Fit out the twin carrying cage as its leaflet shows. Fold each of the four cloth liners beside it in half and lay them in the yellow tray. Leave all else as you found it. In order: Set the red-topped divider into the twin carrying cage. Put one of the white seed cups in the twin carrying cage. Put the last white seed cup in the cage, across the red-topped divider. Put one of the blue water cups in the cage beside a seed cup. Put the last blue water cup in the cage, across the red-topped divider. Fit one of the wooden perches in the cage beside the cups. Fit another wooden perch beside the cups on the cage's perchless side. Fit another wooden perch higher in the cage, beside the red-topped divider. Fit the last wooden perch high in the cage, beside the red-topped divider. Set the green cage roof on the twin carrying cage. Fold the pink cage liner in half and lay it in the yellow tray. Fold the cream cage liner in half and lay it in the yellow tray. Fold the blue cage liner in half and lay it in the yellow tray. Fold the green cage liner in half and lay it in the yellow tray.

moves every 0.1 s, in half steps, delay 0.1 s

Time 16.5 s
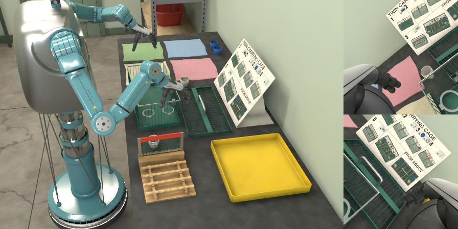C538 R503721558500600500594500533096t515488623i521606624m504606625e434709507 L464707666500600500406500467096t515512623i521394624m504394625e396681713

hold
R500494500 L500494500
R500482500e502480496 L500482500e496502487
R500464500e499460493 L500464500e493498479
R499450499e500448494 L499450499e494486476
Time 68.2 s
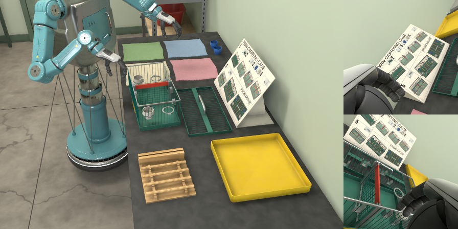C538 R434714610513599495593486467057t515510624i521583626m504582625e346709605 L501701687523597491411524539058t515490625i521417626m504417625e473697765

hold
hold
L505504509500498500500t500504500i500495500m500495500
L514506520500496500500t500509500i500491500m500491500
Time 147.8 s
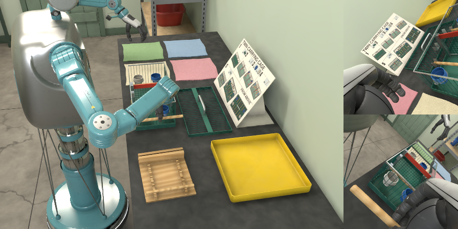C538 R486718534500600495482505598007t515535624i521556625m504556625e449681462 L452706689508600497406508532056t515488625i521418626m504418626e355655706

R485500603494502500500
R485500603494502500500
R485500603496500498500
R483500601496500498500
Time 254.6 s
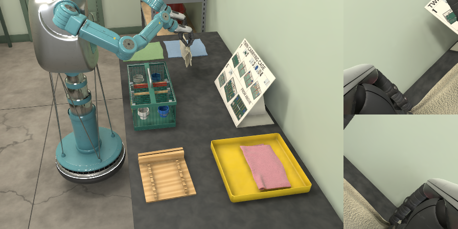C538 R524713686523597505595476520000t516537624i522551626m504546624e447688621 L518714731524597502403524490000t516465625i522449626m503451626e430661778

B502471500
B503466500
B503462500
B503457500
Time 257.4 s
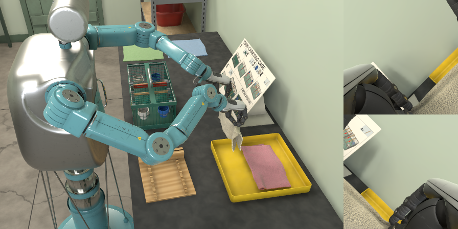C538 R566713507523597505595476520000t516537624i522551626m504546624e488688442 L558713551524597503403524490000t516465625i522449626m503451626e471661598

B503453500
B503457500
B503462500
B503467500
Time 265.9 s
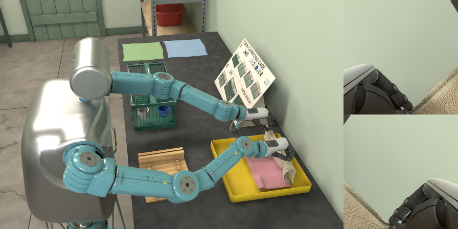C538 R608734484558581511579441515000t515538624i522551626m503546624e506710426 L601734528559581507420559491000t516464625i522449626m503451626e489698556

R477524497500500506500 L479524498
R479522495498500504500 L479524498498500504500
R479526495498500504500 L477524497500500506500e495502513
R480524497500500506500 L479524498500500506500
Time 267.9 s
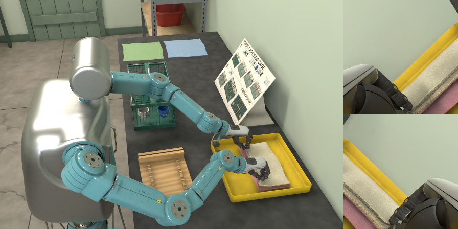C538 R587756481540591507590459517000t515538624i522551626m503546624e499724416 L580757525541591504410541490000t515465625i522449626m503451626e483704566

L497504500
hold
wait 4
R499500501t504531486i497480490m502494496 Lt503467484i497522489m502510493
R497498500t501511495i499499498m501509500 L497498500t501487494i499500499m501494498
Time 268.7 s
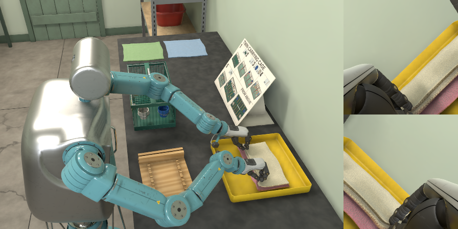C538 R586757480540591507590459517000t515538624i522551626m503546624e499724416 L580757525541591504409541490000t515465625i522449626m503451626e483705566

R496498498t500486500i499517501m500526503 Lt500511499i500481500m501475501
R496498498t499475501i499526500m499529502 L497496500t500521500i500475500m501478500
R497496500t499473501i499525499m500520500 L497496500t499525501i499477499m502484499
R496494501t499486500i500514499m500511499 L496496498t500514500i500486499m501490498
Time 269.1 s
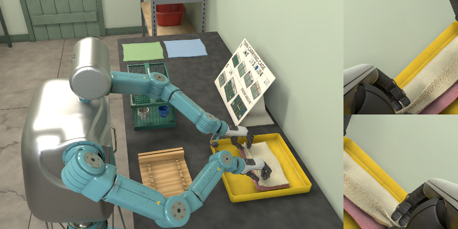C538 R585757480540591507590459517033t515524625i521571627m504572627e499724415 L579757525541591504409541490032t515477624i521430626m503429626e483704567

R494494500t500495499i500504499m500504499 L494494497t500504500i500495500m500494500
R493492498499500501500 L493492498500500503500i500499500m500496500
R493490498i500499500 L492488500
R492486500500500503500t500501500 L490486498500500503500
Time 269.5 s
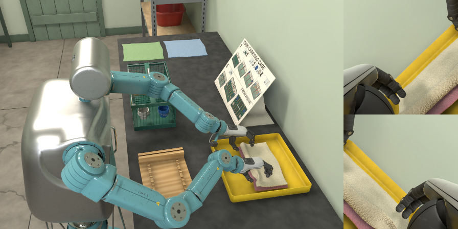C538 R584755480539592507590460517049t515515624i521579625m504578625e499724414 L578755525540592504409540490048t515485624i521421626m504422625e483703568

R489484497e506492489 L490486498500500503500
R487480495500500506500 L489484497500500506500
R483474494498500510500 L483474497500500508500
R478468491497500511500 L478466494498500510500
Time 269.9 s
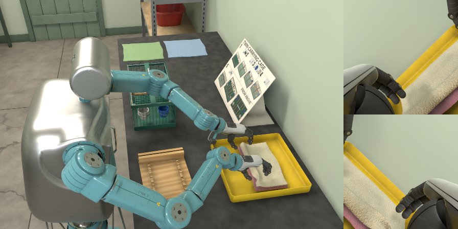C538 R582752480537592507591462517048t515516624i521578625m504578625e499723412 L576753524538592504408538490048t515485624i521422625m504422625e483702570

R476460487498500513500 L475460494498500513500
R476458484498500516500 L473458492498500516500e505462511
R475456482497500514500 L475456491498500516500
R476460484497500514500 L476458492498500516500
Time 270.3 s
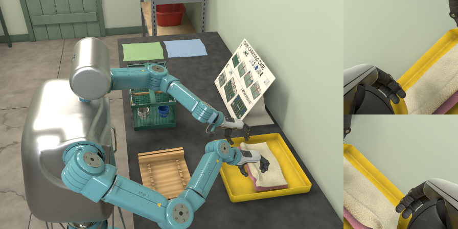C538 R576743476527596505594472517048t515516624i521578625m504578625e502719408 L570744523528596503405529489048t515485625i521422625m504422625e483694573

R481466488498500513500 L480466494498500513500
R487478493 L486478497500500508500
R496490496498500504500 L493490498
R499498499
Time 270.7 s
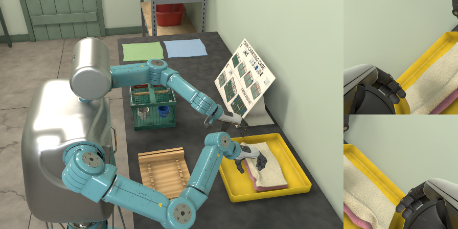C538 R573737474521598504596479518048t515516624i521578625m504578625e503717407 L565738522521598502403521489048t515485624i521422625m504422625e483691574

hold
hold
R500496500 L501496499
R500482500e490496510 L500482497e492516494
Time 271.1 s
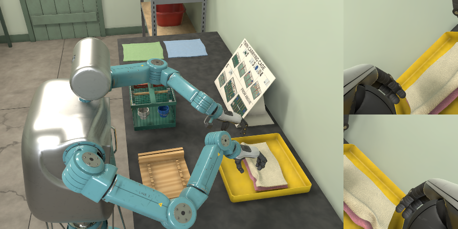C538 R572737474520598503596480518048t515516624i521578625m504578625e503716407 L565737521521598502403521489048t515485625i521422625m504422625e483690574

R500466500501500499500e481486518 L499466499e483520488
R497452500e477476522 L497454503e481510483
R497446500e481468524 L499446501e482498481
R500448500e482464522 L500450500e485490481
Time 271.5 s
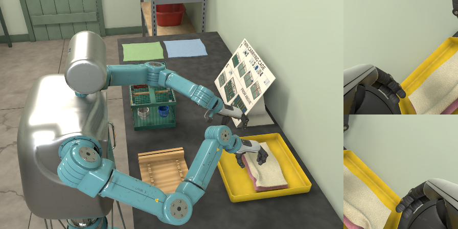C538 R572727474521598504596479518048t515516624i521578625m504578625e499712412 L565727521521598502403521489048t515485624i521422625m504422625e480692571

R501452499e484462518 L500454500e486484483
R500458500e484462515 L500458500e486480483
R500458500e484462515 L500458500e488480481
R501458501e485462517 L501458501e488480481
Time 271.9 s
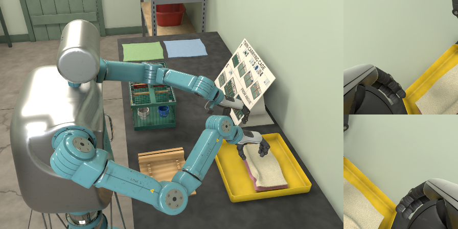C538 R572718474521598504596479518048t515516624i521578625m504578625e496704415 L565718521521598502403521489048t515485625i521422625m504422625e478688567

R500462500e487462515 L500462500e488480481
R500462500e485464517 L500464500e488480478
R500466500e484464518 L501466499e488484476
R500476500e481470518 L501474501e485490473
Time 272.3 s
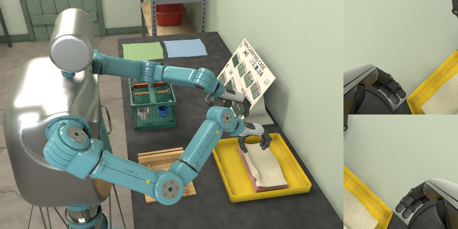C538 R572710474521598504596479518048t515516624i521578625m504578625e494698417 L565711521521598502403521489048t515485624i521422625m504422625e476685563

Re485486517 L500490500e489504477
R501500501 Le495510486
hold
hold
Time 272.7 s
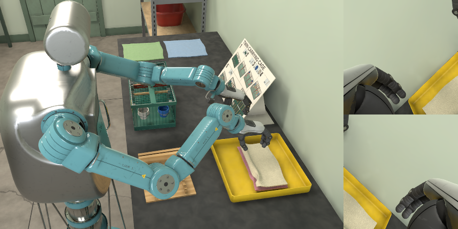C538 R572709474520598504596479518048t515516624i521578625m504578625e491694420 L565709521521598502403521489048t515485625i521422625m504422625e473685559

L500498500
hold
Re504494493
Re515482475
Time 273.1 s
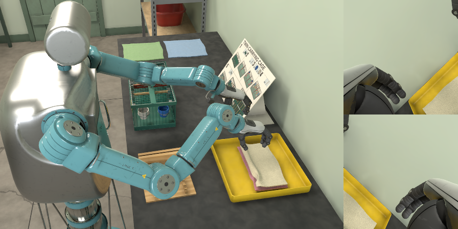C538 R572709474521598504596479518048t515516624i521578625m504578625e491694420 L565709521521598502403521489048t515485625i521422625m504422625e473685559

Re522468462
Re525462460
Re525458462
Re522456465
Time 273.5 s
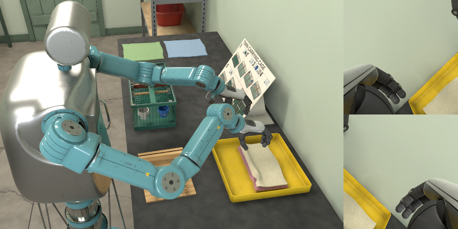C538 R573709474521598504596479518048t515516624i521578625m504578625e496687412 L565709521521598502403521489048t515485625i521422625m504422625e474685559

Re521452469
Re518454475
hold
hold
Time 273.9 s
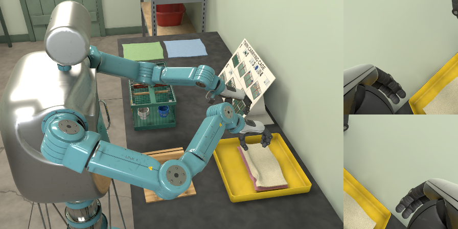C538 R573709474521598504596479518048t515516624i521578625m504578625e499679407 L565709521521598502403521489048t515485625i521422625m504422625e473685559

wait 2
B500501500
B500504500
R500500500499500501500 B500509500
B500514500
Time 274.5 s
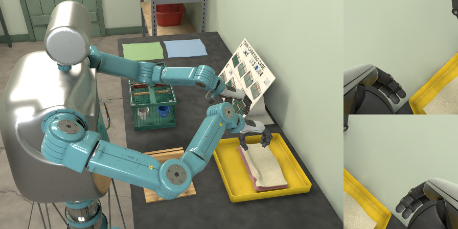C538 R572709475521598504596479518048t515516624i521578625m504578625e499679409 L565709522521598502403521489048t515485625i521422625m504422625e473685561

B500518500
B500522500
B500526500
B500530500
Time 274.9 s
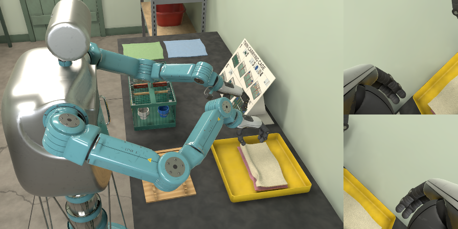C538 R571709483520598504596480518048t515516624i521578625m504578625e497678418 L564709531521598502403521489048t515485625i521422625m504422625e472685570

B500533500
B500537500
B500541500
B500545500
